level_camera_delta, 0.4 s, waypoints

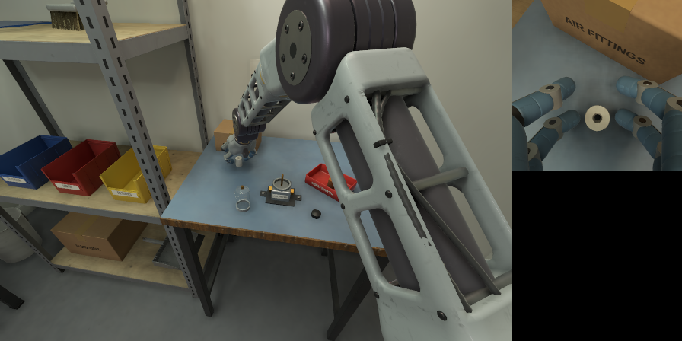R -68 465 694, -20 81 55, 94 0 34, 38, tips 19 -27 146, 18 27 146, -18 27 146, -18 -26 146. Camera 505, 0 61 79, 100 0 0

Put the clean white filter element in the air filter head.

R500502500500500500502t500499501i500501501m500494501r500505502
